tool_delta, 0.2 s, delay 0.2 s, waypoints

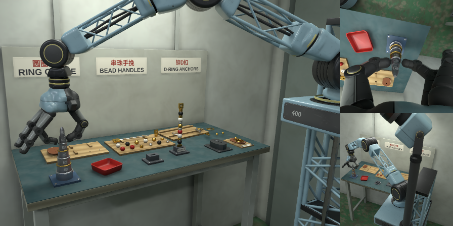R -335 304 887, -2 100 2, -78 0 -63, 26, tips 0 -26 158, 30 119 162, 0 23 160, -30 118 162. Base. Camera 1257, 1 22 98, 100 -3 0

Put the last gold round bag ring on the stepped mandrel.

R495480436500500500501t500501500i500506495m500500500r500505496 B500500500
